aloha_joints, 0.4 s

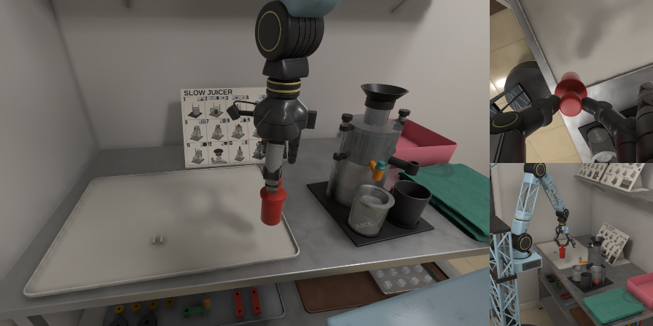R joints -17 15 2 133 0 32 49, 488 146 206, 0 1 -100, 87 -50 -1, 27, tips 0 -27 175, 30 104 173, 0 23 178, -30 98 175. Torso joints 581. Camera 83 333 500, 83 -24 -51, -28 -96 1
[-0.289, 0.266, 0.039, 2.321, -0.005, 0.553, 0.852, 0.17, 0.000, -0.027, 0.175, 0.030, 0.104, 0.173, 0.000, 0.023, 0.178, -0.030, 0.098, 0.175, 0.581]

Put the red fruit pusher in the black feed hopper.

[-0.185, 0.136, 0.002, 2.249, 0.007, 0.761, 0.703, 0.08, 0.000, -0.014, 0.171, 0.030, 0.108, 0.170, 0.000, 0.004, 0.171, -0.030, 0.095, 0.176, 0.581]
